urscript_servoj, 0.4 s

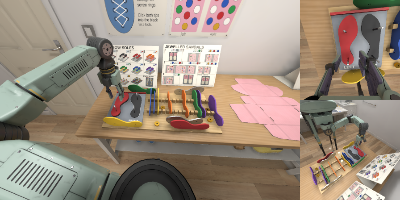R joints -84 108 75 106 69 99 -21, 631 210 125, 1 0 -100, -9 -100 0, 50. Torso joints 585. Base. Head 3 45. Camera 237 4 497, 71 4 -71, 5 -100 0
servoj([-1.4594, 1.8772, 1.3061, 1.8416, 1.2043, 1.7253, -0.3630])
rq_move(149)
set_torso([0.585])
set_base([0.000, 0.000, 0.0000])
set_head([0.0508, 0.7850])

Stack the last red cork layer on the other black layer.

servoj([-1.3781, 1.8823, 1.1848, 2.0657, 1.1124, 1.7391, -0.2304])
rq_move(230)
set_base([0.000, 0.000, 0.0001])
